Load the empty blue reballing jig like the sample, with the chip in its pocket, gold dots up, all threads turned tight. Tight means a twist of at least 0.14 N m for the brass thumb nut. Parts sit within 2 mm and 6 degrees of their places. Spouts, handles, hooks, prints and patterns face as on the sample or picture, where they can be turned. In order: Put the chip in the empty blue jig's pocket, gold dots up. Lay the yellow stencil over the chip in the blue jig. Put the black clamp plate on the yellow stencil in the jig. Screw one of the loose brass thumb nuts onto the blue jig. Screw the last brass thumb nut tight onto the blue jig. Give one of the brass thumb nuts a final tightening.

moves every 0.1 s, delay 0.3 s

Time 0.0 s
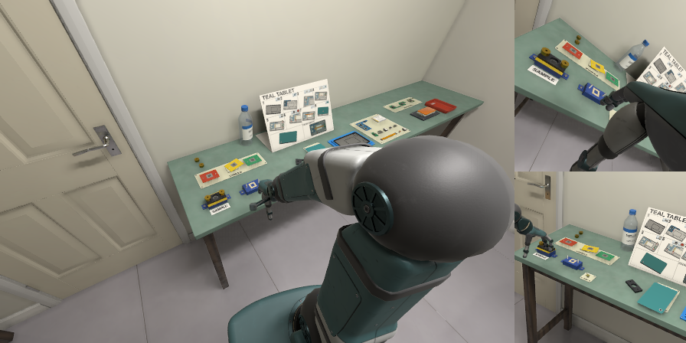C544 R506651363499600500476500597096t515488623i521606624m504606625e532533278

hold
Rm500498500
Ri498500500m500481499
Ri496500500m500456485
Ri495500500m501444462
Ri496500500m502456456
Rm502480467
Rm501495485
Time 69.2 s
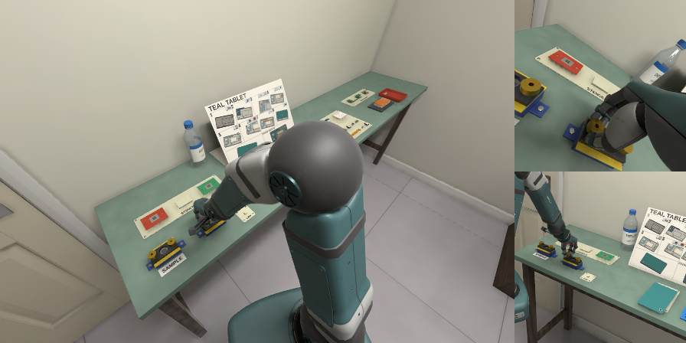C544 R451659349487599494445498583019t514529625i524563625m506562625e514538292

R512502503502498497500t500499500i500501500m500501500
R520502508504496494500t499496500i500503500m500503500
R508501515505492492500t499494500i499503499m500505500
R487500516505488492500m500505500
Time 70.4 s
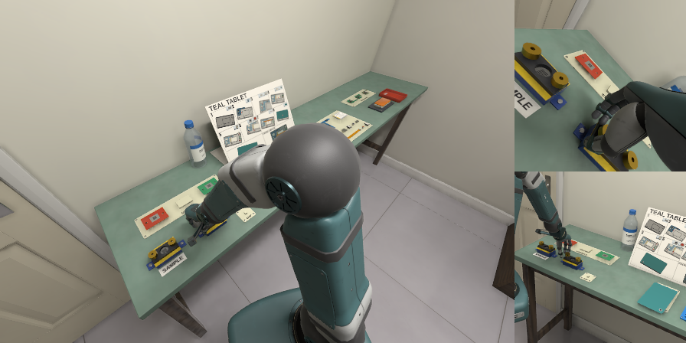C544 R452660346499600502428498570030t516525624i524568626m507574627e514538290

R473501500500495499500
R469500477500490500500
R487499469501492501500t507503500
R508500477501498501500t512511500
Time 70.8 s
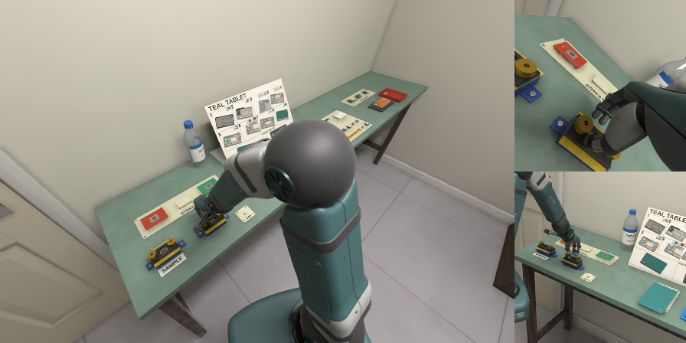C545 R450660352500600500431499572030t509523624i524568626m506568625e512539293

R527501501500506500500t504505499
R532499524499511500500t501501500
R515501530499508500500t499500500
R492501524500502500500t499499500
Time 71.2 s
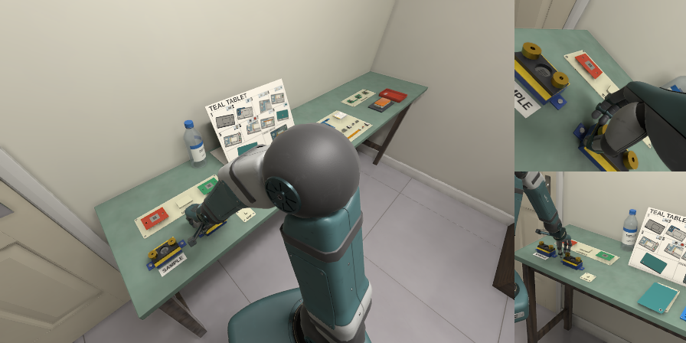C544 R452660346499600502428498570030t516526624i524568626m507574627e514538290

R474500500500495500500
R469500476500490500500
R487499469501492500500
R508499477t511511500
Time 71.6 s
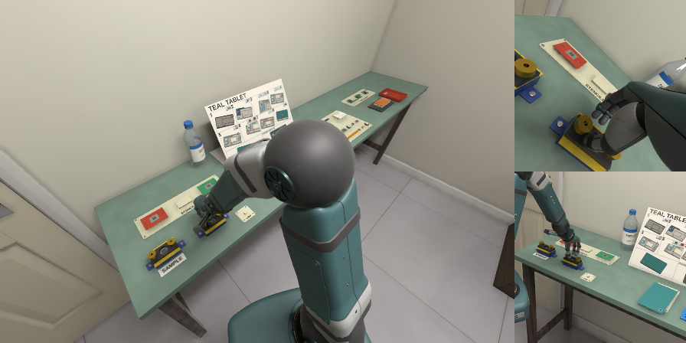C545 R450660353499600501431499572030t509523624i524568626m506568625e512540293

R527501501499506500500t504505500
R532500524499511501500t501501500
R515501531500508500500
R493501524t499499500
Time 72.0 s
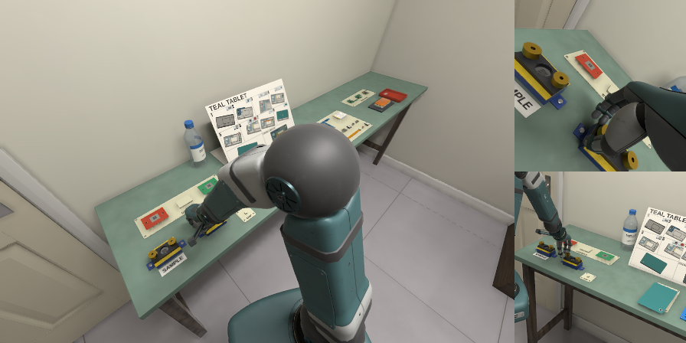C544 R452660346499600501428498570030t516526624i524568626m507574627e514538290

R474500500500495499500
R468500476500490500500
R486500468500492500500
R508500477500498501500t512511500
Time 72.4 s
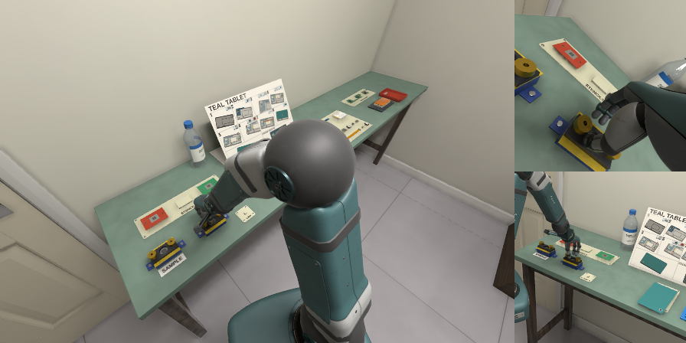C545 R450660353499600501431499572030t509523624i524568626m506568625e512540294

R528500502500506501500t504505499
R533499524500510501500t501502500
R515501530499508499500t499500500
R492501524499502499500
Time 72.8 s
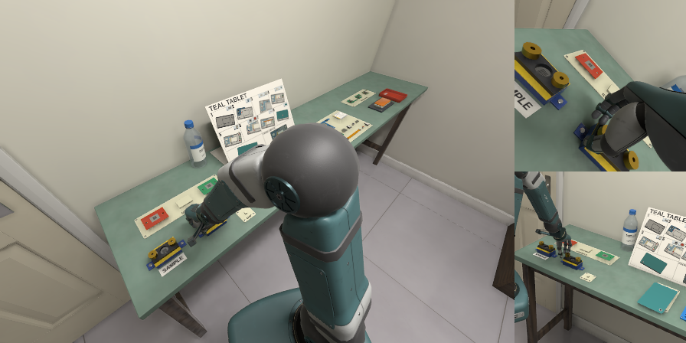C544 R452660346499600502429498570030t516526624i524568626m507574627e514538290

R473500500500495500500
R468500476501490500500
R486500468501492500500
R508500477500498501500t512511500
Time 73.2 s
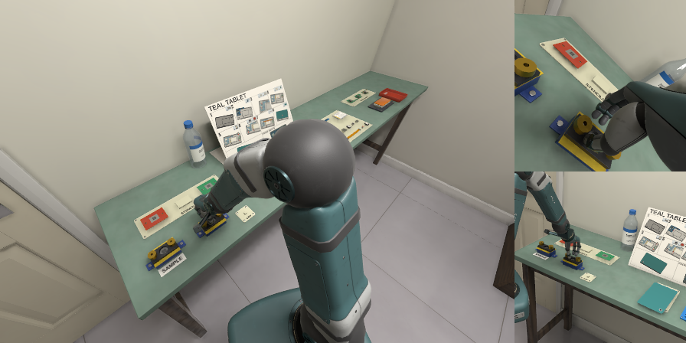C545 R450660353499600500431499572029t509523624i524568626m506568625e512540294

R528500501500506501500t504505499
R533499524500510501500t501501500
R515501531499508499500t499500500
R492501524499502499500
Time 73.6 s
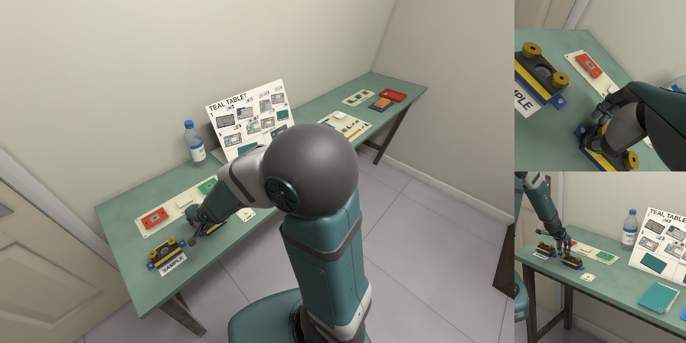C544 R452660346498600502428498570030t516526624i524568626m507574627e514538290

R473500500500495500500
R469500476501490500500
R487500468501492500500
R507499476500498501500t517509501
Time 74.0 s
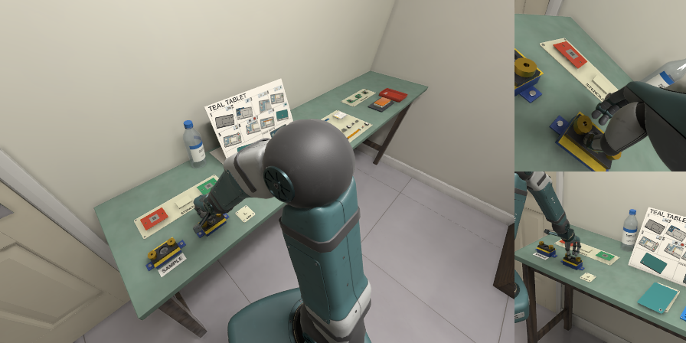C545 R450660353499600501431499572029t508524624i524568626m506568625e511540294

R527500501499506501500
R533499525500511501500t501501500
R516501532499508500500
R493501525500502499500
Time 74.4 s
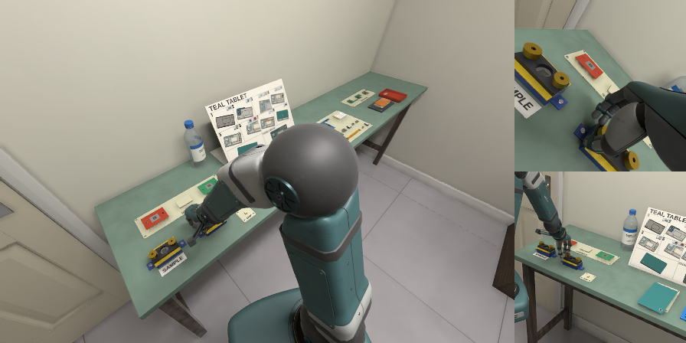C544 R452660346499600501428498570029t517526625i524568626m507573626e514538290

R474501500500495499500
R469500476500490500500
R487500468500492500500
R508499474500498501500t520506501
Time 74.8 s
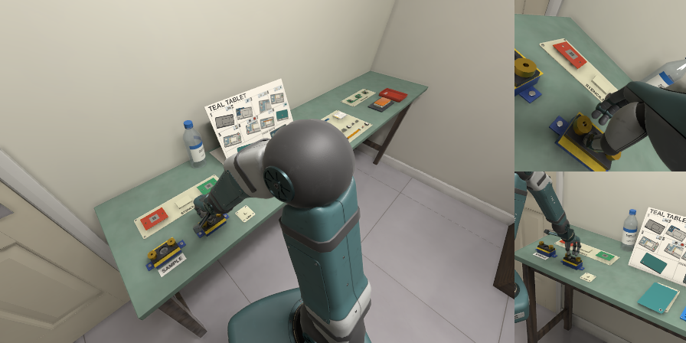C545 R450660353500600501431499572029t509524624i524568626m506568625e511540294

R526500500500506501500t512507500
R533500525500511501500t503502500
R516501533t499500500
R493501525
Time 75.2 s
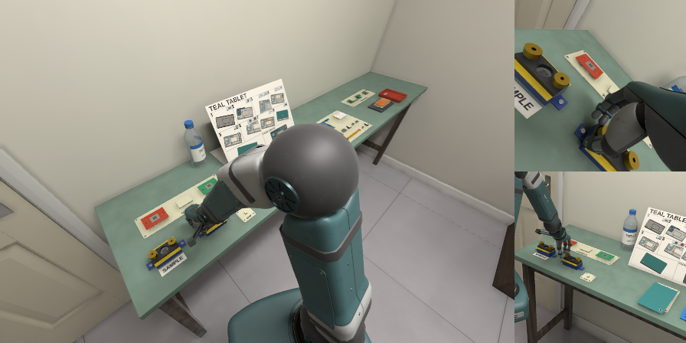C544 R452660346499600502428498570030t516526624i524568626m507573626e514538291

R475500501500495499500
R469500476500490499500
R486500468500492500500
R508499475500498501500t517508501
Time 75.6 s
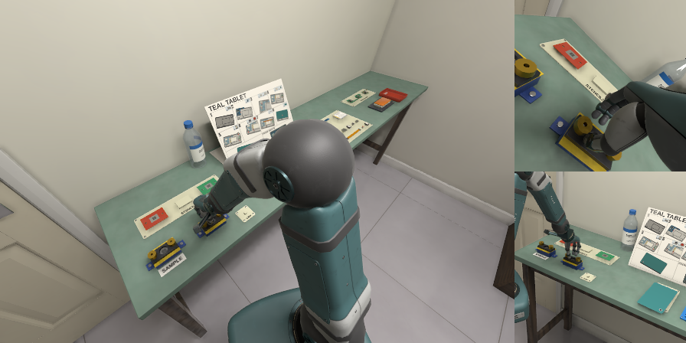C545 R450660353500600501431499572030t509523624i524568626m506568625e511540294

R527500501500506501500t509507500
R533500525500511501500t502502500
R516501532499508500500
R493501524t498499500
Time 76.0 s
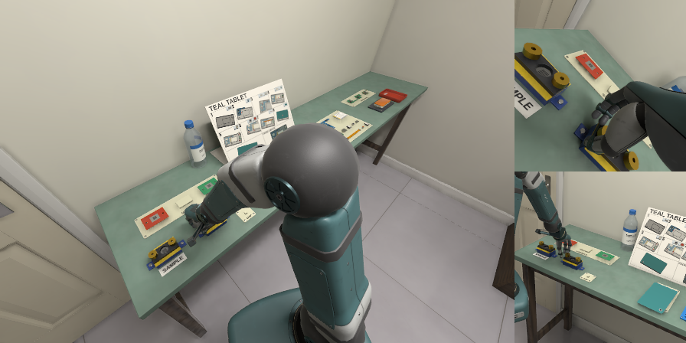C544 R452660346499600502428498570030t515526624i524568626m507573626e514538291

R474500500500495499500
R469500476500490500500
R488500467501492500500t507502500
R510499472t517508501
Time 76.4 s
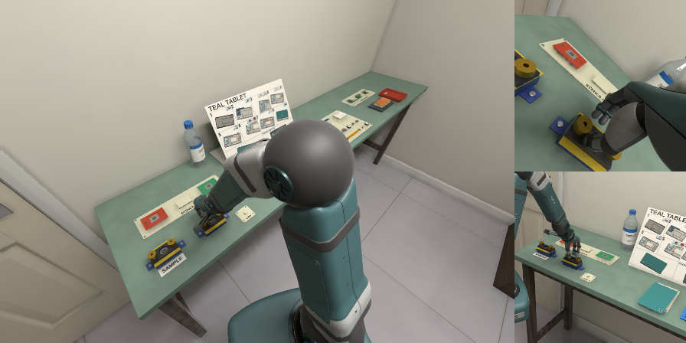C545 R450660353500600500431499572030t509523624i524568626m506568625e511540294

R529500499500506500500t508506500
R533500525499511501500t502502500
R515502533499509500500
R493501528500503500500t499499500m499494498
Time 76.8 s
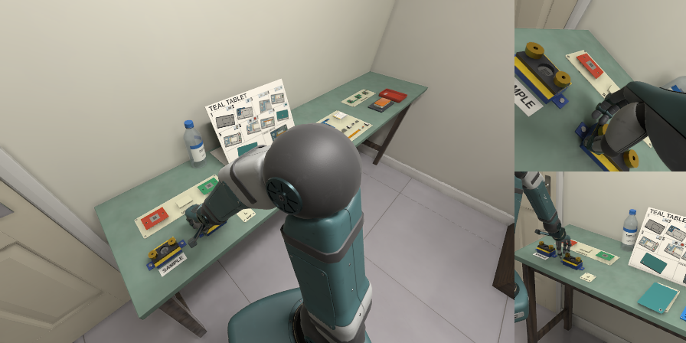C544 R452660345499600502428498569031t515526624i524568626m508576627e515538290

R474500503500495500500i499496499m500499500
R466501479500490499500i500499500
R476500479500492500500
Rt517509501
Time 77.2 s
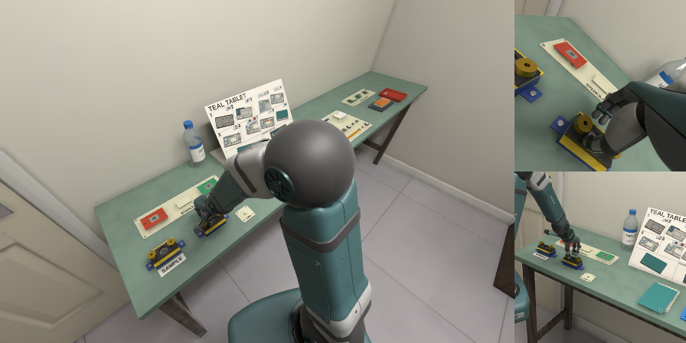C545 R450660353499600501431499572030t509522624i524568626m506567625e511540294

R495499498t514515500
R500500500t505506500
R503500498t501500500
R511500489t498498500
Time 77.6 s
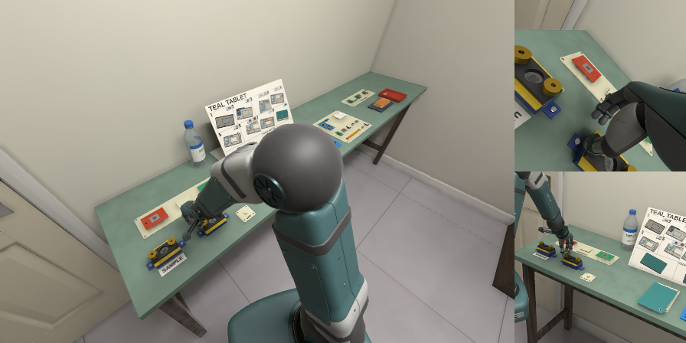C544 R445661348500600501426499567027t515526624i524568626m507568625e510540293

R522500483
R532499500500506500500t498499500
R533500524500511500500
R515502534m498491498
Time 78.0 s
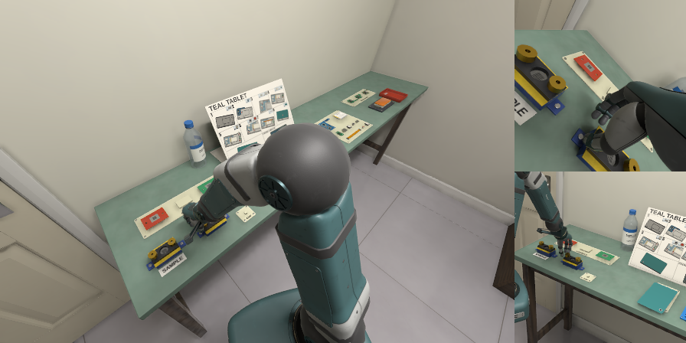C544 R449661343499600501426499568026t516526624i524568626m507568625e513538290

R494501529m499493498
R474500504500495500500i498496499
R467501477500490500500i499499499m500500499
R486500468500492500500t507502500m500501500
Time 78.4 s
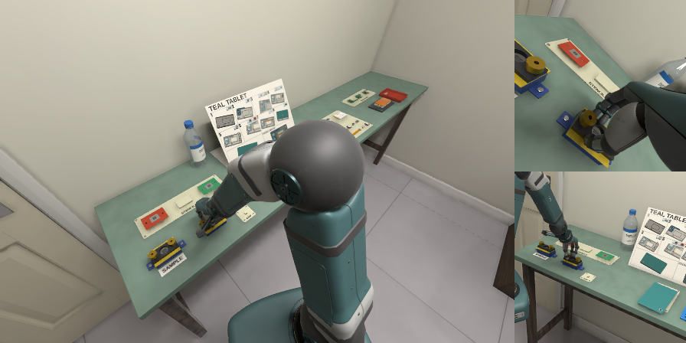C545 R453660353499600501433499574027t515526624i524568626m506568625e512539294

R506499474501496500500t517508501
R513500496504496498500t509507500
R511500516506493495500t502502500
R506501516507490494500m500499500
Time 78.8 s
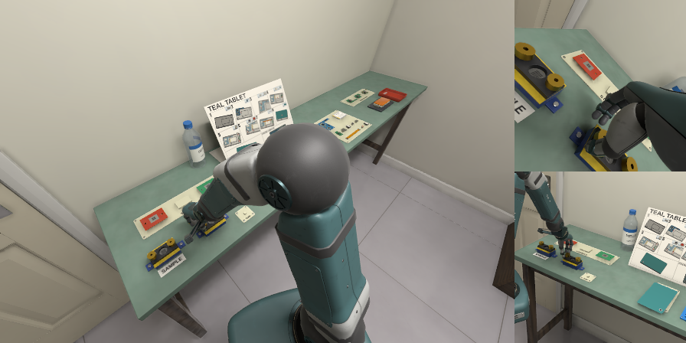C544 R449660344500600502425499567028t514524624i523567625m506568625e513538291

R502500506508488494500t499499500
R501499499508488495500
R500500499507488496500
R499501499505492497500t499500500
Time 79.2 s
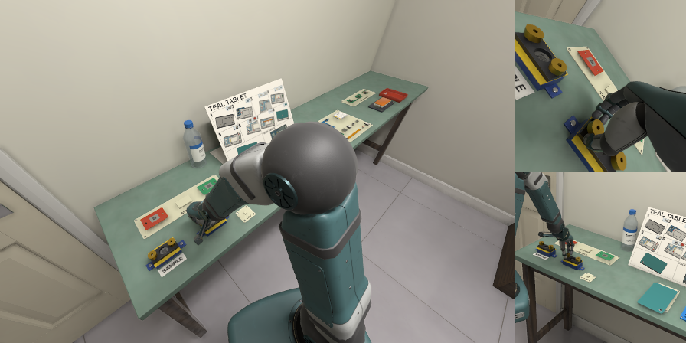C544 R451661349507599513417499556027t516526624i523567625m507568625e513539292

Ri501501501
hold
hold
hold
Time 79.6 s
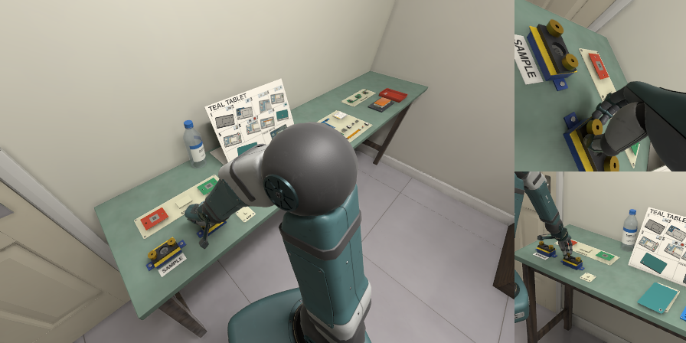C544 R451661349509597521411499545027t515526624i523568625m507568625e512539291

Rt500505500i500494500m500495500
hold
Ri500493499m500495500
Rt500501500i499498499m500495500
Rm500495500
Rt500503499i499496499m500499500
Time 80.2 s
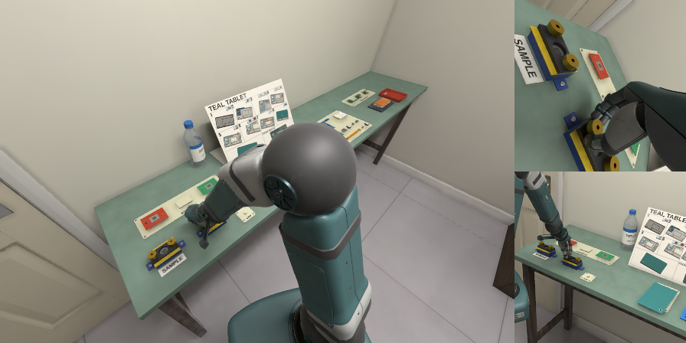C544 R451660349509597521411499546023t515527625i525566627m507564625e512539291

Rt501515496i498489497m499495497
Rt503528490i498483495m499489494
Rt504537485i497479493m499485492
Rt504535485
R500501500499501500500i496478492
R500500501496505502500
R501500502494510504500
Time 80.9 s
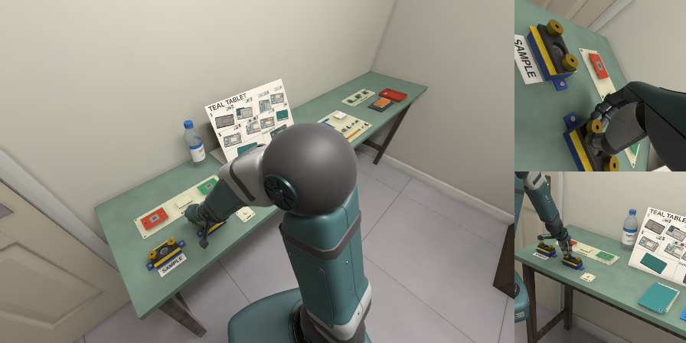C544 R451660349509597521411499546019t515529624i525566626m506561625e512539291

R501500502493512505500
R501500503492513505500
R502500503492513505500
R502500502493513505500t509534486m499485493
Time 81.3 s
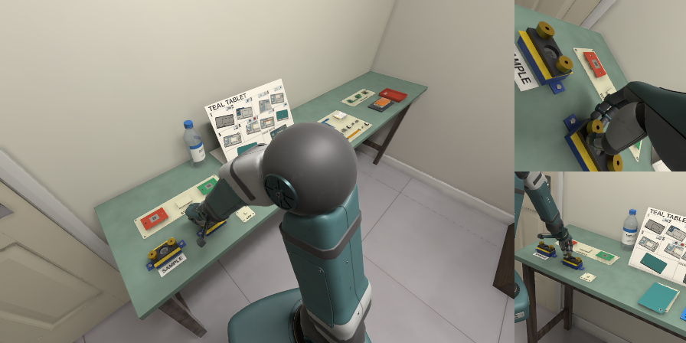C544 R451660348506599512417498556019t512529624i524566626m506561625e512539291

R502500502494513506500
R502500502494513506500
R501500502494513506500t512533485i498485494
R502500502494513507500
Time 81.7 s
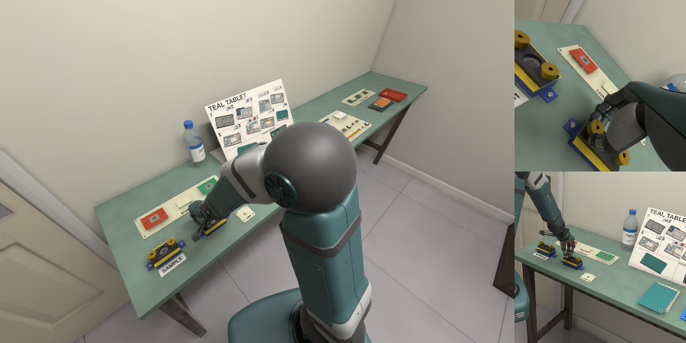C544 R451661349499600501430498571016t510530624i524561625m506561624e513539292

R502500502495513507500
R501500501495513508500t515532486i496485494m499485493
R501500501495513509500
R502500501496512508500
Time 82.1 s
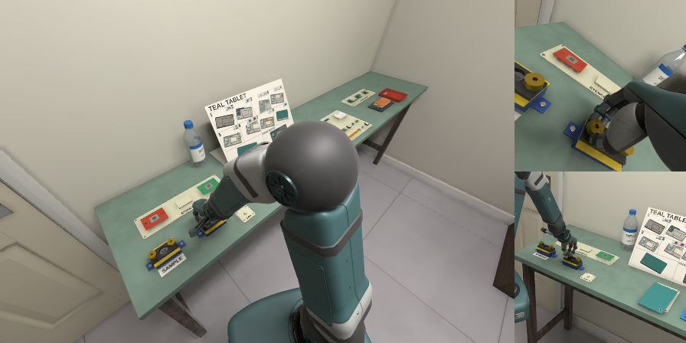C544 R451661349489599494444499583014t508531623i525561625m506561624e513539292

R502501501497508505500t519533486
R501501501
hold
Rt519533485i497484493
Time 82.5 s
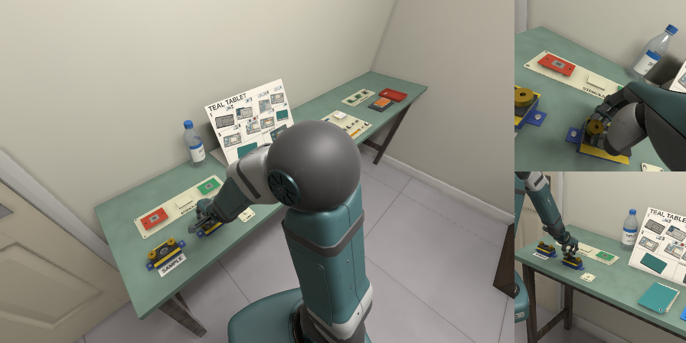C544 R451660349477597491457498590014t506531623i524561625m505561624e514538292

Rt515526490i498488495m501488495
Rt505509498i499496499m500496499
Rt499499500i500501500m500501500
Rt499497500i499503500m499503500
Rt500496500i500505500m499505501
Rt504492500i500509500m500511501
Rt507493501i500507500m501513502
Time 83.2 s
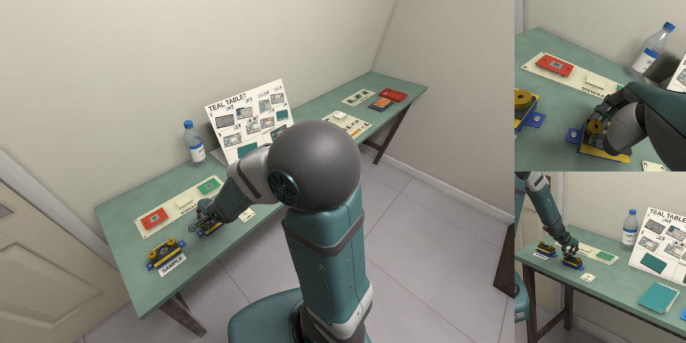C544 R452660349477597491458498591018t508529624i524562625m505562624e514538292

Rt506496501m501513502
Rt504500501m502510502
R500500500m502508502
R500498500m501500501
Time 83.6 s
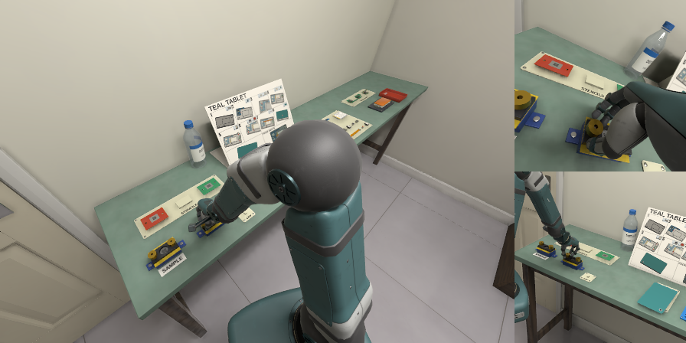C544 R452660349477597491458499591034t512522624i524570625m505570624e514538292

R499490500502495497500m500494500
R500483501504490493500
R503485504505488491500
R506490507506488491500
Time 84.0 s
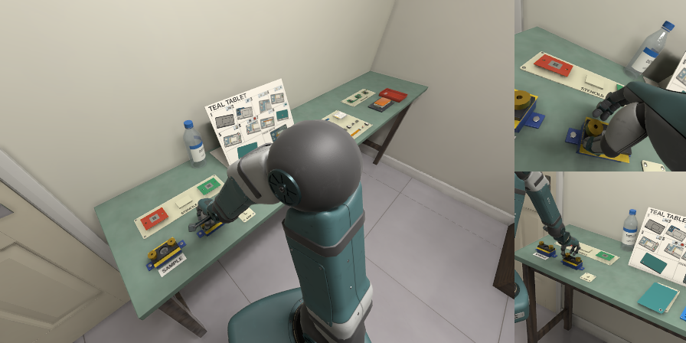C544 R452660349477597491457499590037t514522625i524571625m507577626e515538291

R509496509506488491500
R511498510507488490500
R512500511507488491500
R512500511508488491500
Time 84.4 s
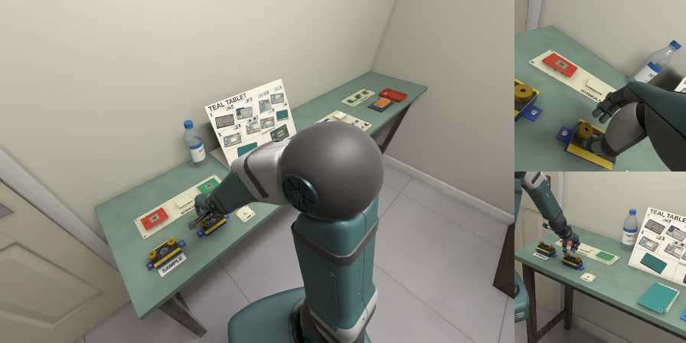C544 R454654351491600496442498582034t515522625i524571625m506572626e518537289

R512501511508488492500
R512502510508489492500
R510507507507490494500
R506511505506492496500
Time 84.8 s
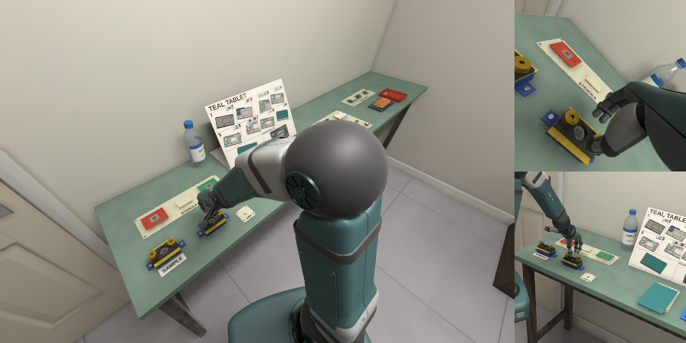C544 R459654356505600507428498570034t515522625i524571625m506572626e518537290

R503514503504495497500
R501513501502497498500
R501508500
hold
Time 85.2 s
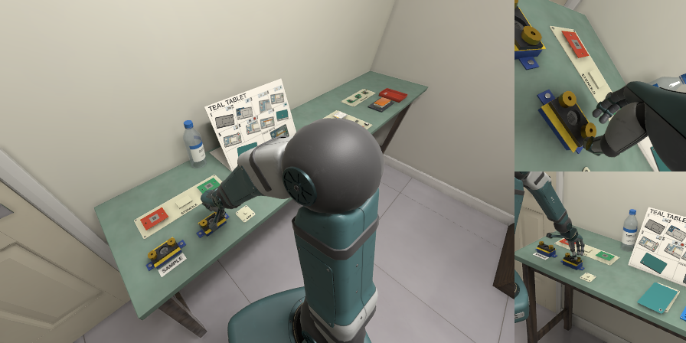C544 R463658359511598518420498559034t515522625i524571625m506572626e517538293

hold
hold
Rt501506499i500496500m500494499
hold
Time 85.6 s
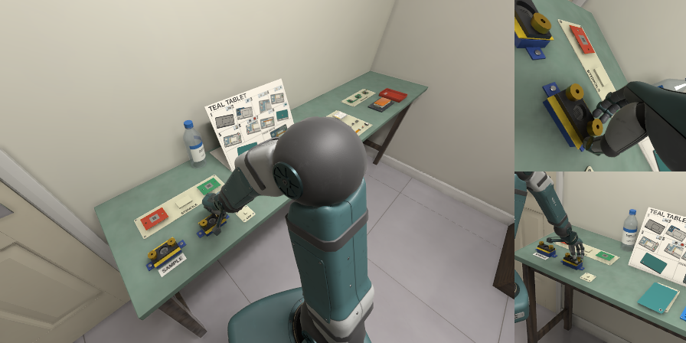C544 R463660359512597519418499558034t515522625i524571625m506572626e516538294

Rt500505500i500496500m500494500
Rt500503500i500495500m500495500
Rt500498500i499500500m500496500
R500500499500501501500i500501500m500495500
R500500500497505503500i500501500m500495500
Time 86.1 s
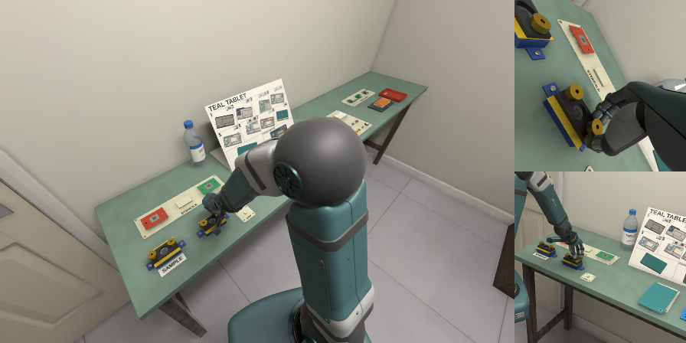C544 R463660359512597519418499558025t515527624i524568625m506566625e516538294

R500500501494510505500t500506499i500496499m500498499
R501500501493512506500t501518495i499490497m500493496
R502500501493513506500t503530489i498484495m499488493
R502499501493513506500t503525491i498487496m499488494
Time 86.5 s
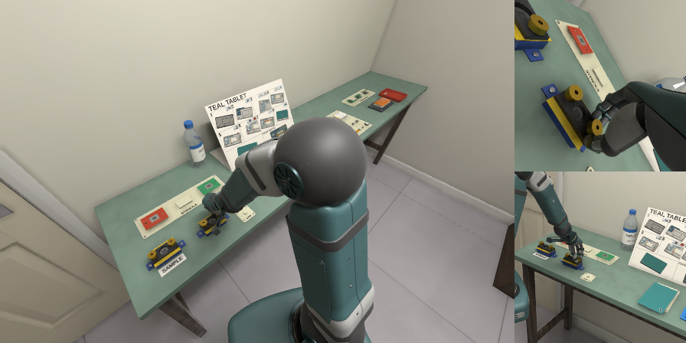C544 R463660359510598516422498562025t515525624i524568626m506562626e516539294

R501499502494512507500t503523493i499492498
R501499502495512507500t505525491i499490497m499486494
R502499502495512507500t506529488i498489496m499485493
R502500502495513508500t507531487i498489496m499484493
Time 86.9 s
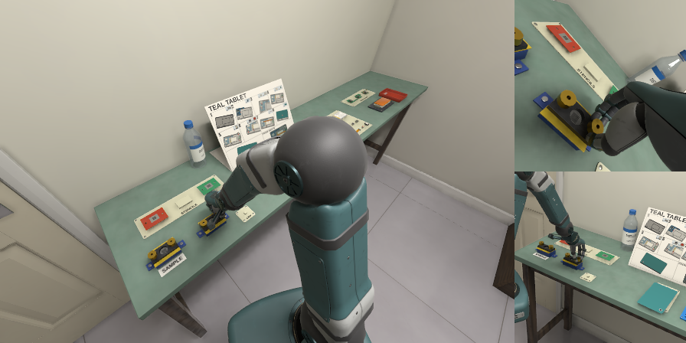C544 R463660359503600504435499576017t513530623i523562624m506562625e516539294

R502500502495513508500t508533487i498487496m500482493
R503499502496513508500t510532487m500482492
R503500502496513508500
R503500501496513509500
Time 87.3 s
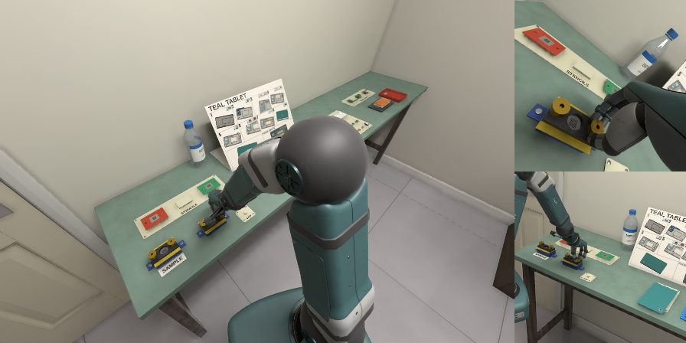C544 R463660359492600497450498587016t510530623i524561624m505562625e516539295

R503500501497512509500t512533486m498481491
R502501501498508506500
Rt515533486i496488495
R501500501
